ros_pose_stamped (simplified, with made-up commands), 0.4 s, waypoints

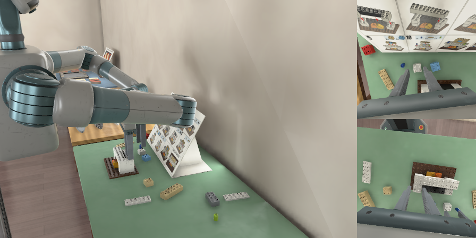R 431 136 88, 0 0 -100, 17 98 0, 37. L 550 284 61, 0 0 -100, -3 -100 0, 47. Base. Camera 19 -996 675, 47 81 -34, 86 -50 0
right_pose: {position: {x: 0.4310, y: 0.1356, z: 0.0879}, orientation: {x: 0.088, y: 0.996, z: -0.001, w: 0.002}}
right_gripper: {position: 0.0374}
left_pose: {position: {x: 0.5495, y: 0.2838, z: 0.0612}, orientation: {x: -1.000, y: 0.017, z: 0.000, w: 0.001}}
left_gripper: {position: 0.0474}
base: {forward: 0.0000, left: 0.0000, turn_left: 0.000}

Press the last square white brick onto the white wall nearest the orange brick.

right_pose: {position: {x: 0.4712, y: 0.0580, z: 0.0984}, orientation: {x: 0.095, y: 0.996, z: -0.001, w: 0.003}}
right_gripper: {position: 0.0774}
left_pose: {position: {x: 0.5484, y: 0.2795, z: 0.0525}, orientation: {x: -1.000, y: 0.017, z: 0.000, w: 0.000}}
